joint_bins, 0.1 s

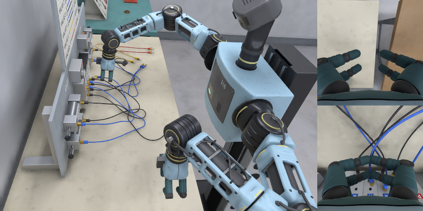R joints 106 65 -121 90 94 -68 -66, 517 -388 81, 11 0 -99, 1 100 0, 0, tips 19 -5 108, 19 6 108, -19 5 108, -19 -5 108. L joints 98 85 -85 140 100 -98 -35, 317 276 191, 0 0 -100, 1 100 0, 35, tips 19 26 110, 19 -26 110, -19 -26 111, -19 26 110. Torso joints 687. Base. Camera 472 675 842, -17 -74 -65, -99 13 11

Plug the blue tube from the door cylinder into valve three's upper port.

128 127 128 127 128 129 129 0 128 128 128 128 128 128 128 128 128 128 128 128 128 128 128 128 128 128 128 80 128 128 128 128 128 128 128 128 128 128 128 128 128 128 128 128
